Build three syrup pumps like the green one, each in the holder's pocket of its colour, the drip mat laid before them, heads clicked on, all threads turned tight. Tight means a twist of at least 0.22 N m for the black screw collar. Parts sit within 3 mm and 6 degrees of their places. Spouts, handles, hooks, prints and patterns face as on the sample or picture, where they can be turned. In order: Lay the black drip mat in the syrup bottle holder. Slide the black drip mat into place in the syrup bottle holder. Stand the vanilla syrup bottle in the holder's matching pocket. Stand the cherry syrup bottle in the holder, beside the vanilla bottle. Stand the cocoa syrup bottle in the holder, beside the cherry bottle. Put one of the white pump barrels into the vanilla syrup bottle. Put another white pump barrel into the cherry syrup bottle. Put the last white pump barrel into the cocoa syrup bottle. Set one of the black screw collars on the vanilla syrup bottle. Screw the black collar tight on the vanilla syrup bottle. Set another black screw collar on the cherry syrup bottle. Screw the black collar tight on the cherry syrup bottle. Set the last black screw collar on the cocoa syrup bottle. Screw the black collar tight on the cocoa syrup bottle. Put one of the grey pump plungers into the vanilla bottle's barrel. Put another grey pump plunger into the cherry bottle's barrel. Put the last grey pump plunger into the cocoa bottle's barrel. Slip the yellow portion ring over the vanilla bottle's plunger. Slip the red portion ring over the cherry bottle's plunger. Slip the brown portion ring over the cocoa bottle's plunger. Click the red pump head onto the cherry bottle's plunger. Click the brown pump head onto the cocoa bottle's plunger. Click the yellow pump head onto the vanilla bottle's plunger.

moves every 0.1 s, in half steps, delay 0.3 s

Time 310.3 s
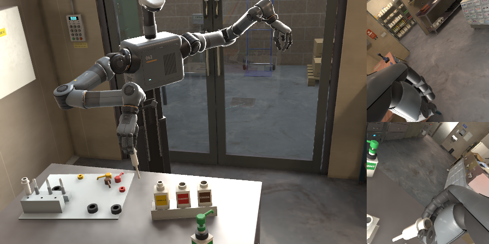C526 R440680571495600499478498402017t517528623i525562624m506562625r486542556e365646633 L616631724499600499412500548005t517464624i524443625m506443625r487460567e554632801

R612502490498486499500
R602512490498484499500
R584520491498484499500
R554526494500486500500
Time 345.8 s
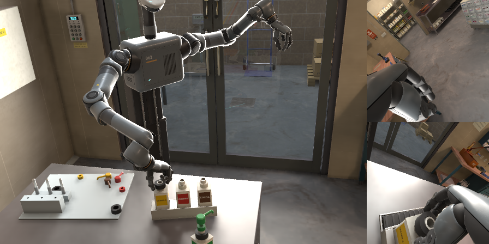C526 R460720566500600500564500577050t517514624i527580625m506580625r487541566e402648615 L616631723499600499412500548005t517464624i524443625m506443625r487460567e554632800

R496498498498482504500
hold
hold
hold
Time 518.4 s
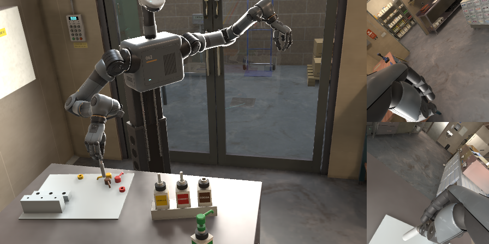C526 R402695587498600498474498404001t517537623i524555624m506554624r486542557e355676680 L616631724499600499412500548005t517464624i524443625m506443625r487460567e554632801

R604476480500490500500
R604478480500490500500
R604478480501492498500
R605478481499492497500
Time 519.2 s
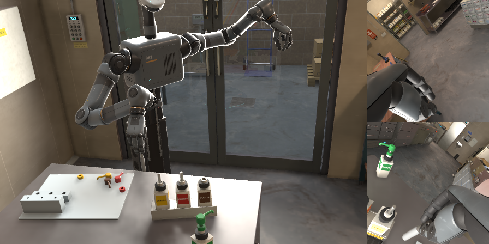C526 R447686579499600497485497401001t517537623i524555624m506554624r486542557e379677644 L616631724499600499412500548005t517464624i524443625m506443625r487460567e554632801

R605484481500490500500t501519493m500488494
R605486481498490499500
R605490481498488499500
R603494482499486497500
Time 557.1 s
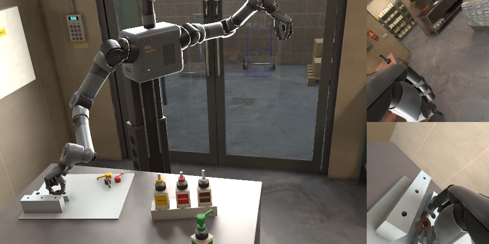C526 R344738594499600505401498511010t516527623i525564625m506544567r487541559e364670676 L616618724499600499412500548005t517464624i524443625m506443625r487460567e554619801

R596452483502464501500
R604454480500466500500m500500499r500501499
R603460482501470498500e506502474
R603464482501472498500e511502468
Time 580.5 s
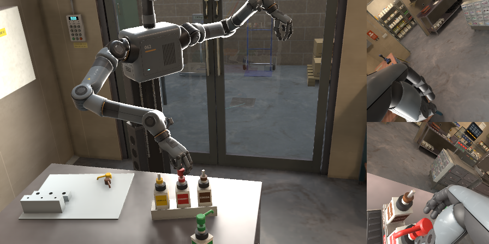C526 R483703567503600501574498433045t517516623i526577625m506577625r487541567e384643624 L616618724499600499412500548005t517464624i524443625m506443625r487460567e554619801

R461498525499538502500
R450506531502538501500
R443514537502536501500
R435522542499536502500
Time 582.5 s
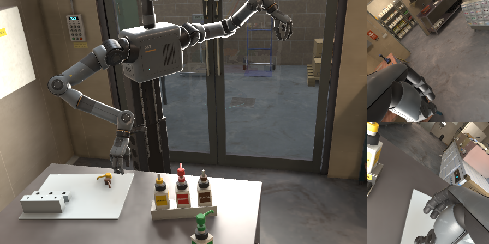C526 R414727612500600499459499409045t517516623i526577625m506577625r487541567e347642662 L616618724499600499412500548005t517464624i524443625m506443625r487460567e554619801

R446538536499538502500e498516536
R455532531500536500500
R464526524502534501500 L500500500
R477518514502532501500
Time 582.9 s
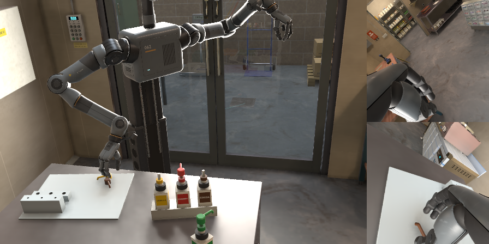C526 R399737622500600499436499423045t517516623i526577625m506577625r487541567e344643671 L616618724499600499412500548005t517464624i524443625m506443625r487460567e554619801

R485512509502526501500
R494506504500518500500
R497504501500512500500
hold
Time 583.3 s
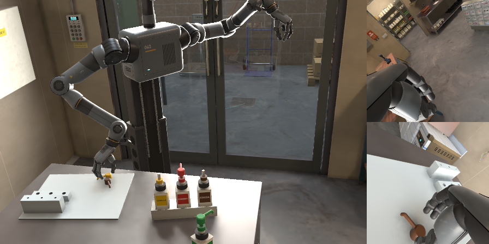C526 R391742627499600500419499442045t517516623i526577625m506577625r487541567e345647677 L616618724499600499412500548005t517464624i524443625m506443625r487460567e554619801

R500500500
hold
hold
R500520500500502500500
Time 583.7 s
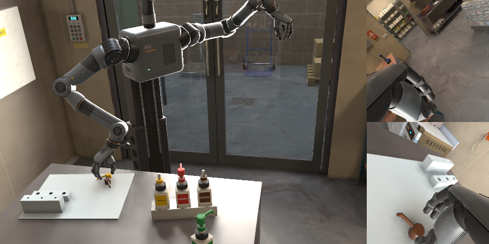C526 R390743628499600500413499450045t517516623i526577625m506577625r487541567e346650679 L616618724499600499412500548005t517464624i524443625m506443625r487460567e554619801

R500538500
R502540501e513522495
R503530499
R500516500
hold
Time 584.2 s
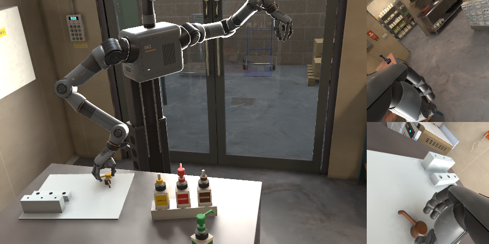C526 R390748628499600500413499451045t517516623i526577625m506577625r487541567e347652679 L616618724499600499412500548005t517464624i524443625m506443625r487460567e554619801

R499500502
hold
Rt500503500i500497500m500497500
Rt500505500i500495500m500495500
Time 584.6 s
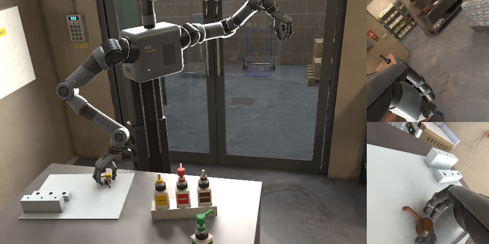C526 R390752628499600500413499451045t517516623i526577625m506577625r487541567e349654678 L616618724499600499412500548005t517464624i524443625m506443625r487460567e554619800

Rm500495500
Rt500504500i500495500m500495500
Rt500503500i500495500m500495500
Rt500503500m500495500
Rt500503500i500495500m500495500
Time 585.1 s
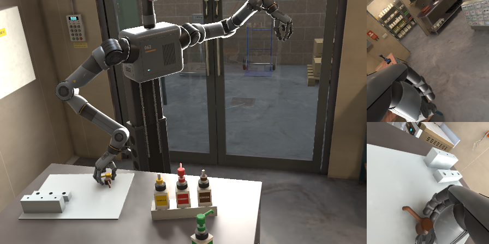C526 R390752628499600500413499451037t517520623i526573625m506573625r487541567e349654678 L616618724499600499412500548005t517464624i524443625m506443625r487460567e554619800

Rt500503500i500495500m500495500
Rt500504500m500495500
Rt500499500i500495500m500499500
Rt500503499i500498499m500498499
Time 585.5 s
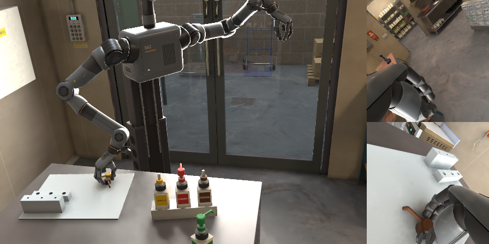C526 R390752628499600500413499451028t517523623i525568625m506567625r487541567e349654678 L616618724499600499412500548005t517464624i524443625m506443625r487460567e554619800

Rt501512497i500495498m500494497r500500498
Rt502522494i499492497m500491496r500500497
Rt501517496i499494498m500493497
R500498500i499493498r500500497
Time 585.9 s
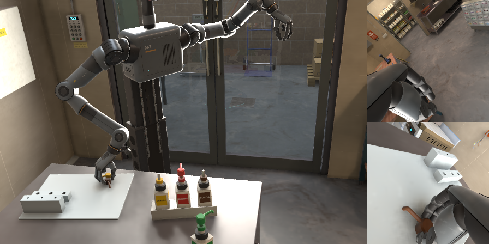C526 R390751628499600500413499451025t517523623i525564625m506564625r487541567e349654678 L616618724499600499412500548005t517464624i524443625m506443625r487460567e554619800

R500488500500496500500m500492497r500500497
R501476498500490500500
R504476495500480500500r500500497
R511480494500470500500
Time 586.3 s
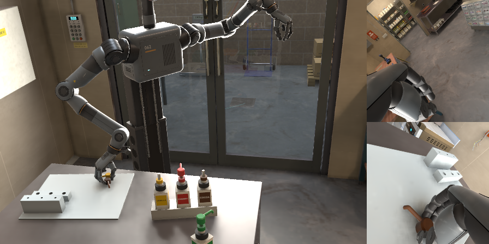C526 R390751628499600500413499451022t517525623i525564624m506564624r487541564e349654678 L616618724499600499412500548005t517464624i524443625m506443625r487460567e554619800

R517480490500462500500
R525478487500460500500t501517496i499492498r500501497e487466473
R531474483500462500500m500491497e492468468
R537470479500462500500t501518496i499491498e495472470
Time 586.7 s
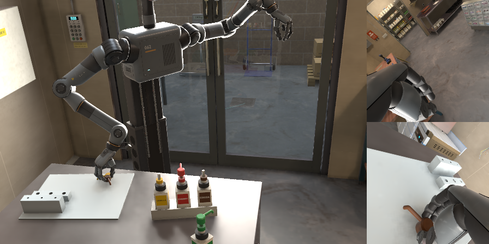C526 R391747627499600500421499439022t517525623i525564624m506564624r487541560e346649677 L616618724499600499412500548005t517464624i524443625m506443625r487460567e554619800

R544468477500462500500t501518495r500501499e495474470
R550464473501462498500i499491497m500490496
R554460470501462498500t501519495i499490497r500501499
R559458468500462500500
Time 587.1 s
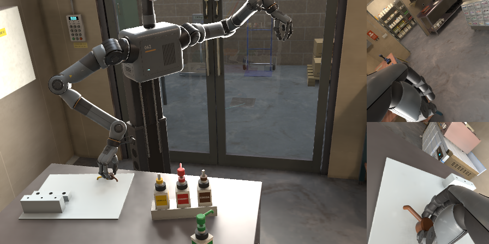C526 R398741623499600500442499419022t517526623i525564624m506564624r487542557e344643671 L616618724499600499412500548005t517464624i524443625m506443625r487460567e554619801

R564458466500462500500
R567458465500462500500e511484459
R570456462501462498500e514482456
R574454462501462498500t502520494e516486457
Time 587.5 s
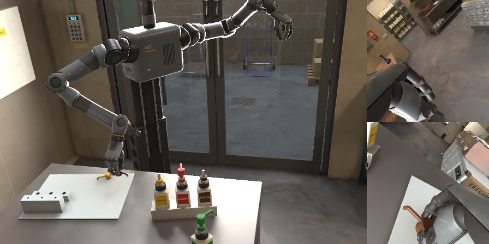C526 R410733617499600500467500406022t517526623i525564624m506564625r486543556e345639664 L616618724499600499412500548005t517464624i524443625m506443625r487460567e554619801

R577452461500460500500e520492458
R577454461500462500500t502521494m500489496e522494457
R580452458499462497500i499489496
R580454458501462498500m500489495
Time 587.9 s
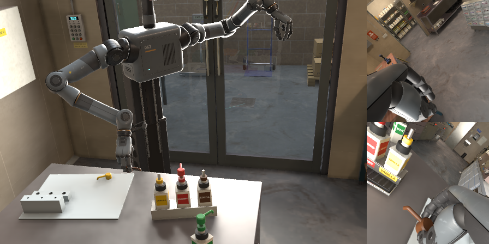C526 R425724609499600500495500400022t517526623i525564624m506564625r486543556e348636655 L616618724499600499412500548005t517464624i524443625m506443625r487460567e554619801

R581454456500462500500
R581456456500462500500
R580458458501460498500
R580458458499460497500
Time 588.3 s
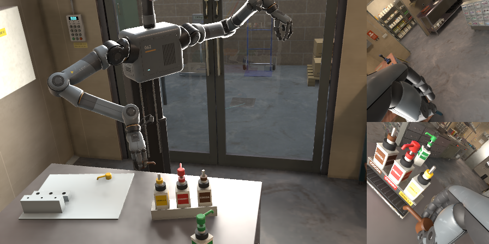C526 R442714600499600501524501403021t517526623i525563624m506564625r486543556e353635645 L616618724499600499412500548005t517464624i524443625m506443625r487460567e554619801

R580460458498462499500
R580462459500462500500e552496452
R574466462501462498500t503522493i499490497e551490456
R573468461501462498500
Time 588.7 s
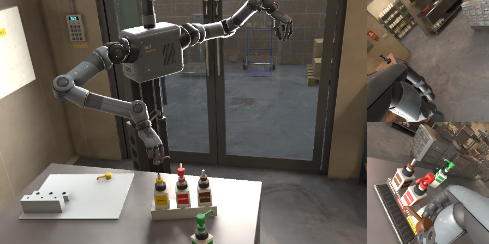C526 R460705591500600501551501414021t517526623i525563624m506564624r486543556e362636636 L616618724499600499412500548005t517464624i524443625m506443625r487460567e554619801

R570472462500462500500
R568476466498462499500
R563480468498462499500
R561484469500460500500
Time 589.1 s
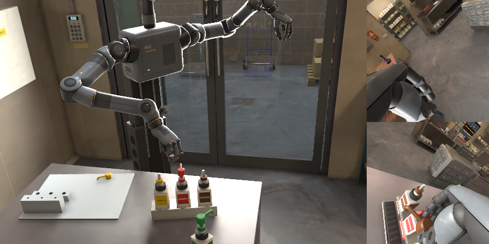C526 R476698582499600501573501432021t517526623i525564624m506564624r486543556e374635626 L616618724499600499412500548005t517464624i524443625m506443625r487460567e554619801

R554490470500462500500
R549494475501462498500
R544500477499460497500
R538504481498460499500
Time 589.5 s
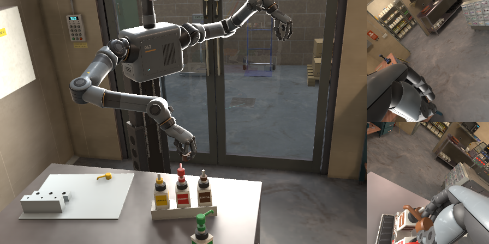C526 R490694575499600501589502455021t518526623i525564624m506564624r486543556e387634619 L616618724499600499412500548005t517464624i524443625m506443625r487460567e554619801

R533510483500462500500
R525514487500464500500
R516520492498466499500
R510520496498470499500
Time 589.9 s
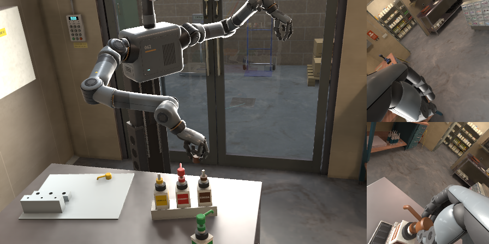C526 R500694570499600501599501483021t518526623i525564624m506564624r486543556e400634616 L616618724499600499412500548005t517464624i524443625m506443625r487460567e554619801

R505518498500478500500
R501514498500484500500
R498508499500490500500
R500502500
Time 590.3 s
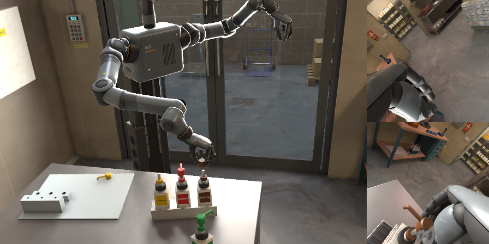C526 R504698568499600501600501508021t518526623i525564624m506564624r486543556e411636615 L616618724499600499412500548005t517464624i524443625m506443625r487460567e554619801

hold
hold
R500502500500496500500
R500504500500492500500
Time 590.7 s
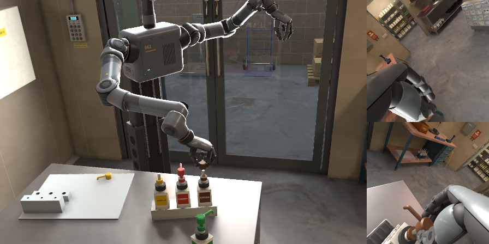C526 R505700568499600502599501516021t518526623i525564624m506564624r486543556e414637615 L616618724499600499412500548005t517464624i524443625m506443625r487460567e554619801

R503506499500492500500
R503506499500494500500t501521493m500490496
R500504500500496500500
hold
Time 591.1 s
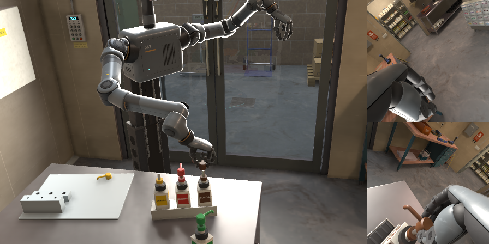C526 R505700568499600502598501519021t518526623i525564624m506564624r486543556e415637615 L616618724499600499412500548005t517464624i524443625m506443625r487460567e554619801

hold
R498504499501502498500
R498508499
R500512500
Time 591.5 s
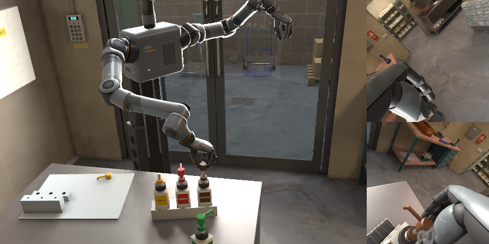C526 R505701568499600501598500522021t517526623i525564624m506564624r486543556e417637616 L616618724499600499412500548005t517464624i524443625m506443625r487460567e554619801

R500512500
R500516500
R500518500
R500512500
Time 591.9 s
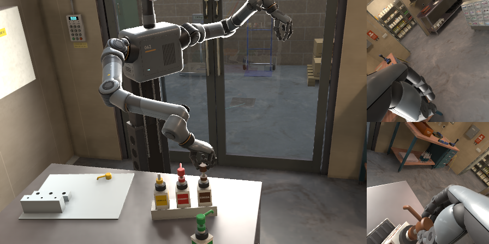C526 R505703568500600502598500521021t517526623i525564624m506564624r486543556e417638616 L616618724499600499412500548005t517464624i524443625m506443625r487460567e554619801

R498506499
hold
hold
R498516499t502526492i499487496m500487495
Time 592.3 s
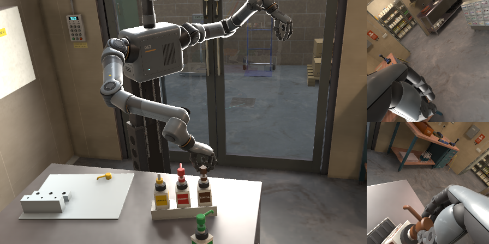C526 R505705568500600502598499521021t517526623i525564624m506564624r486543556e418639616 L616618724499600499412500548005t517464624i524443625m506443625r487460567e554619801

R498528499t505539483i498479492m500480491r500500501
R497536501t505543479i498478490m500479489
R496544500t506545478i498476490m500477488
R496544498
R496542498m500477489r500500499
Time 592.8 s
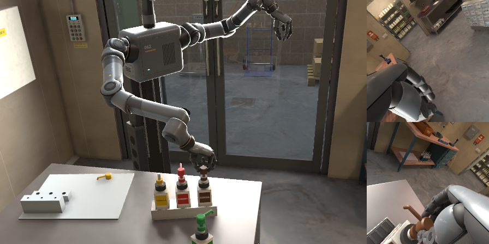C526 R505706567501600501598499521020t517526623i525563624m506563624r486543556e419639617 L616618724499600499412500548005t517464624i524443625m506443625r487460567e554619801

hold
hold
R496526498
R496508498e491494496
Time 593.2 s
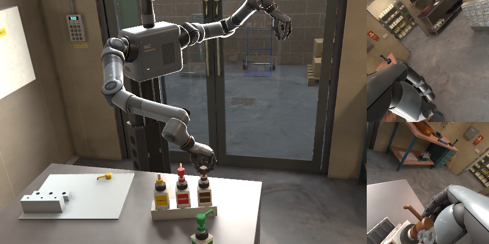C526 R505706568501600500598499521020t516527623i525563624m506563624r486543557e420640617 L615618725499600499412500548005t517464624i524443625m506443625r487460567e554619801

R496496498
R498486499
R497484501
hold
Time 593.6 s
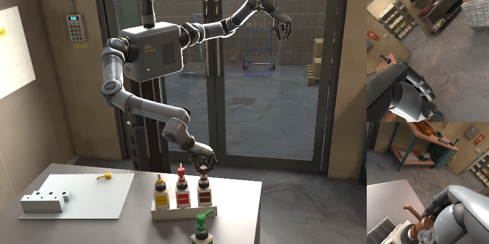C526 R505706568500600501598499521020t516527623i525563624m506563624r486543556e419639616 L616618725499600499412500548005t517464624i524443625m506443625r487460567e554619801

R498494504
hold
hold
hold
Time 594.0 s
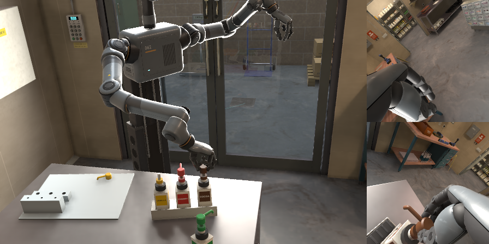C526 R505704567500600502598500521020t516527623i525563624m506563624r486543556e417638616 L616618723499600499412500548005t517464624i524443625m506443625r487460567e554619800

hold
hold
hold
R500504500
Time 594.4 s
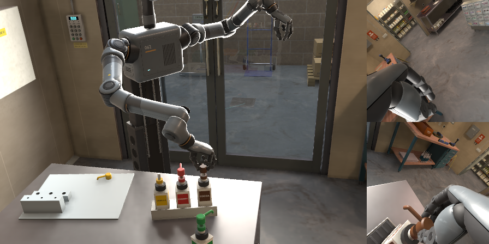C526 R505704567500600502598500521020t516527623i525563624m506563624r486543556e417638616 L616618724499600499412500548005t517464624i524443625m506443625r487460567e554619801

R502512496
R502510496
hold
hold
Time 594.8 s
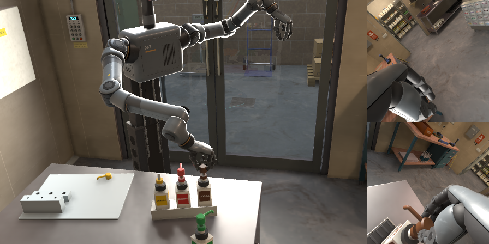C526 R505704567500600502598500521020t516527623i525563624m506563624r486543556e417638616 L616618724499600499412500548005t517464624i524443625m506443625r487460567e554619800

hold
Rt503525492i499488496m500487495
Rt500501500i500499500m500499500
Rt500499500i500501500m500501500
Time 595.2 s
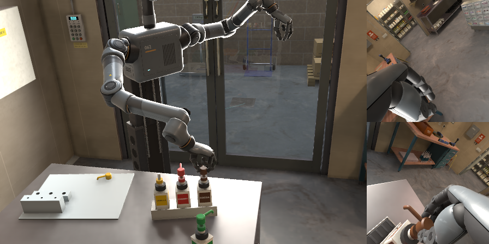C526 R505705567500600502598500521020t516527623i525563624m506563624r486543556e418638616 L616618724499600499412500548005t517464624i524443625m506443625r487460567e554619800

Rt500499500i500502500m500502500
Rt500499500i500502500m500502500
Rt500499500i500502500m500503500
Rt500494500i501509500m500509500r500499504
Rt500491500i501511500m500511500r500499505
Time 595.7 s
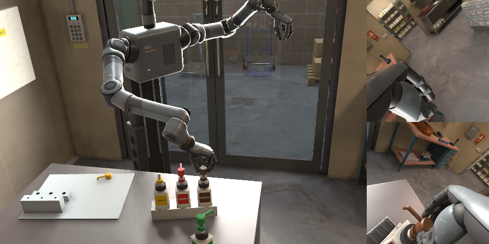C526 R505705567500600502598500521025t516524623i525565625m506565625r486543556e418638616 L616618724499600499412500548005t517464624i524443625m506443625r487460567e554619800

Rt500494500r500500506
Rr500499506
Rr500499505
hold
